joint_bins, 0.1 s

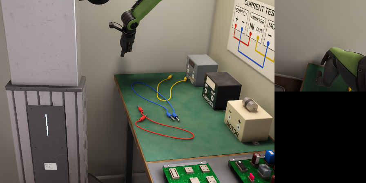R joints -58 118 140 -47 126, 336 -266 120, -11 12 -99, 99 -8 -12, 12, tips 17 28 107, 17 67 108, 6 43 74, -10 40 66. Torso joints 726. Base. Camera -1204 -277 670, 90 -4 -43, -2 -100 4

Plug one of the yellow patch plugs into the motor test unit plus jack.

131 107 128 117 127 32 128 128 128 128 128 128 128 128 128 128 128 128 128 128 128 128
